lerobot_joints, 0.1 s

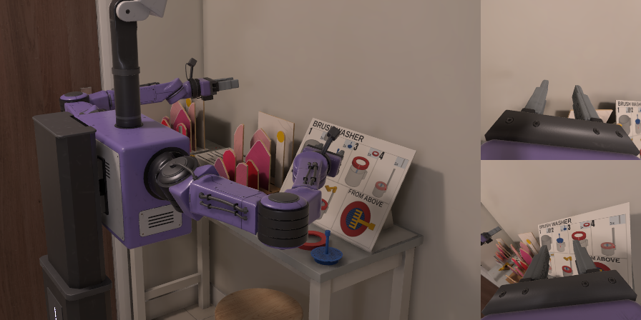R joints 120 86 58 134 4 13 92, 533 -183 1073, 80 59 -8, 56 -80 -22, 47. L joints 126 90 58 100 13 -5 84, 634 456 1135, 97 -24 7, -25 -97 7, 48. Torso joints 685. Base. Camera -539 -1400 1595, 52 79 -32, 84 -54 0
{"right_j1.pos": 119.9, "right_j2.pos": 85.5, "right_j3.pos": 57.8, "right_j4.pos": 133.9, "right_j5.pos": 4.2, "right_j6.pos": 13.5, "right_j7.pos": 92.3, "right_grip.pos": 50, "left_j1.pos": 125.7, "left_j2.pos": 90.2, "left_j3.pos": 57.6, "left_j4.pos": 100.3, "left_j5.pos": 13.3, "left_j6.pos": -4.6, "left_j7.pos": 83.9, "left_grip.pos": 51, "t1.pos": 684.7, "forward.pos": 0.0, "left.pos": 0.0, "turn_left.pos": 0.0}

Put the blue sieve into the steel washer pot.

{"right_j1.pos": 123.5, "right_j2.pos": 84.2, "right_j3.pos": 53.3, "right_j4.pos": 134.8, "right_j5.pos": 9.2, "right_j6.pos": 22.1, "right_j7.pos": 85.7, "right_grip.pos": 44, "left_j1.pos": 126.2, "left_j2.pos": 89.6, "left_j3.pos": 56.0, "left_j4.pos": 101.3, "left_j5.pos": 22.1, "left_j6.pos": 4.1, "left_j7.pos": 72.6, "left_grip.pos": 46, "t1.pos": 684.8, "forward.pos": -0.1, "left.pos": 0.0, "turn_left.pos": 0.0}
